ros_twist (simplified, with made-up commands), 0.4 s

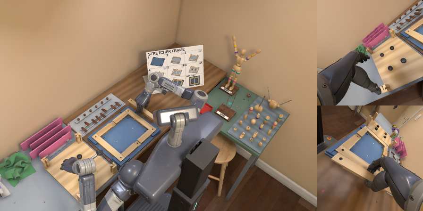R 456 -302 54, 0 0 -100, 0 100 0, 23, tips 15 28 124, 24 65 125, 6 66 125, -10 42 56, -22 42 51. L 347 316 204, 0 1 -100, -100 0 0, 96, tips 15 12 123, 21 -106 124, 4 -106 125, -13 -107 122, -28 -104 102. Base. Camera -332 685 1571, 37 -54 -76, -76 -64 9

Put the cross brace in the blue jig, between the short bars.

right_twist: {linear: {x: -0.001, y: 0.005, z: 0.002}, angular: {x: -0.01, y: 0.00, z: 0.00}}
right_gripper: {position: 0.008}
right_thumb: {thumb_x: 0.000, thumb_y: 0.000, thumb_z: 0.000}
right_index: {index_x: 0.000, index_y: 0.000, index_z: 0.000}
right_middle: {middle_x: 0.000, middle_y: 0.000, middle_z: 0.000}
right_ring: {ring_x: 0.000, ring_y: 0.000, ring_z: 0.000}
right_little: {little_x: 0.000, little_y: 0.000, little_z: 0.000}
left_twist: {linear: {x: -0.001, y: 0.006, z: -0.002}, angular: {x: 0.00, y: 0.00, z: 0.00}}
left_gripper: {position: 0.096}
left_thumb: {thumb_x: 0.000, thumb_y: 0.000, thumb_z: 0.000}
left_index: {index_x: 0.000, index_y: 0.000, index_z: 0.000}
left_middle: {middle_x: 0.000, middle_y: 0.000, middle_z: 0.000}
left_ring: {ring_x: 0.000, ring_y: 0.000, ring_z: 0.000}
left_little: {little_x: 0.000, little_y: 0.000, little_z: 0.000}
cmd_vel: {linear: {x: 0.008, y: 0.069}, angular: {z: 0.001}}
